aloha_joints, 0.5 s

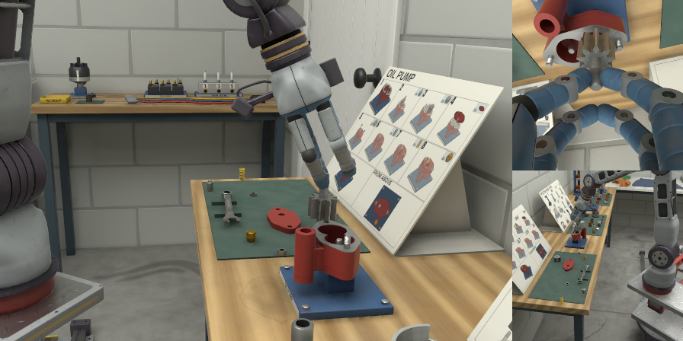R joints 81 5 112 8 39 -106, 427 -523 164, 15 -39 -91, 94 35 0, 5, tips 19 -12 146, 18 10 147, -18 5 145, -18 -5 145. Torso joints 231. Camera -215 -723 343, 87 42 -26, 44 -90 2
[1.409, 0.092, 1.949, 0.133, 0.688, -1.852, 0.04, 0.019, -0.012, 0.146, 0.018, 0.010, 0.147, -0.018, 0.005, 0.145, -0.018, -0.005, 0.145, 0.231]

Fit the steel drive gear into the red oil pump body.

[1.409, 0.116, 1.947, 0.141, 0.656, -1.878, 0.00, 0.019, 0.005, 0.138, 0.018, -0.014, 0.133, -0.018, -0.015, 0.134, -0.018, 0.015, 0.134, 0.231]
